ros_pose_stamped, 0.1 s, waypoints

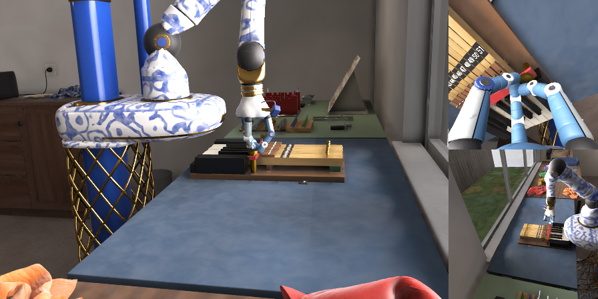R 347 -111 846, 0 1 -100, -94 -34 0, 8, tips 0 -13 145, -8 3 134, -9 -11 138. Base. Camera 564 -1319 1137, -24 94 -23, 97 23 -5
pose: {position: {x: 0.3470, y: -0.1115, z: 0.8463}, orientation: {x: -0.819, y: 0.573, z: 0.000, w: 0.003}}
gripper: {position: 0.0079}
thumb: {thumb_x: 0.0000, thumb_y: -0.0132, thumb_z: 0.1451}
index: {index_x: -0.0083, index_y: 0.0026, index_z: 0.1340}
middle: {middle_x: -0.0087, middle_y: -0.0109, middle_z: 0.1382}
base: {forward: 0.0000, left: 0.0000, turn_left: 0.000}

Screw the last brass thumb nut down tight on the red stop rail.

pose: {position: {x: 0.3438, y: -0.1145, z: 0.8472}, orientation: {x: -0.770, y: 0.638, z: -0.002, w: -0.001}}
gripper: {position: 0.0138}
thumb: {thumb_x: 0.0000, thumb_y: 0.0091, thumb_z: 0.1338}
index: {index_x: -0.0126, index_y: -0.0073, index_z: 0.1309}
middle: {middle_x: 0.0139, middle_y: -0.0080, middle_z: 0.1290}
base: {forward: -0.0003, left: -0.0003, turn_left: -0.001}
